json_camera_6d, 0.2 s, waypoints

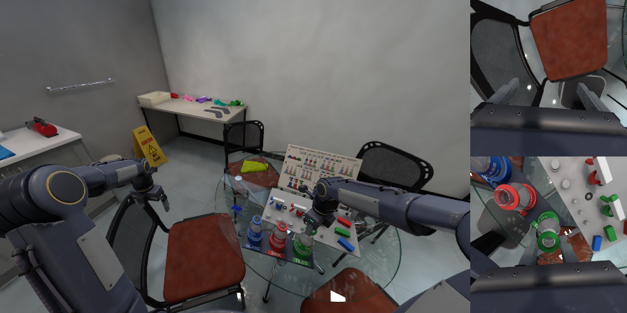R 297 280 605, 0 82 57, 81 -33 48, 39. L -355 222 688, 0 82 57, 99 7 -11, 110. Base. Camera 759, 0 -82 -57
{"right": {"position": [0.297, 0.280, 0.605], "rotation": [-0.581, -0.466, 0.667, 0.814, -0.330, 0.478], "gripper": 0.039}, "left": {"position": [-0.355, 0.222, 0.688], "rotation": [0.132, -0.567, 0.813, 0.991, 0.075, -0.109], "gripper": 0.110}, "base": [0.000, 0.000, 0.000]}

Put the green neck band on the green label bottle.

{"right": {"position": [0.297, 0.285, 0.609], "rotation": [-0.581, -0.466, 0.667, 0.814, -0.330, 0.478], "gripper": 0.033}, "left": {"position": [-0.355, 0.222, 0.688], "rotation": [0.132, -0.568, 0.812, 0.991, 0.075, -0.109], "gripper": 0.110}, "base": [0.000, 0.000, 0.000]}
